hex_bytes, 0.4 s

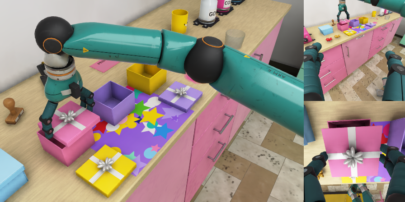R -207 472 489, -10 99 7, 58 0 81, 103, tips 0 -63 146, 12 57 147, -12 57 147. L 74 361 -112, -24 26 93, 97 7 23, 126, tips 0 75 145, 12 -74 147, -12 -74 147. Camera 584, 0 65 76, 100 0 0

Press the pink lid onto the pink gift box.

8EE7B18D18008008014E88008008008008008008008008008008018017FF800800000800800800800800800800800800
